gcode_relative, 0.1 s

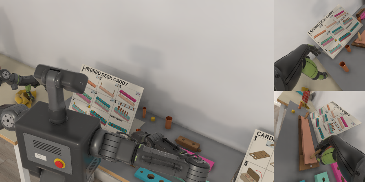R 354 -193 81, 14 20 -97, 65 72 24, 3, tips 16 38 124, 24 60 126, 6 52 124, -10 43 56, -22 42 51. L 442 403 183, 26 -24 -94, -77 54 -35, 70, tips 15 -5 124, 24 -89 125, 6 -90 125, -10 -40 66, -21 -39 59. Base. Camera -853 -616 1300, 78 28 -57, 36 -93 4

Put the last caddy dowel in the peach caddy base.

T1 G91 G1 X0.0 Y0.0 Z0.0 A0.0 B0.0 C0.0 S21.5
T1 M100 (thumb) -0.1 -7.8 0.1
T1 M100 (index) 0.2 6.7 -0.6
T1 M100 (middle) 0.0 11.2 -0.1
T1 M100 (ring) 0.4 -0.6 2.5
T2 G91 G1 X0.3 Y-0.1 Z-0.1 A0.0 B0.0 C0.0 S70.1
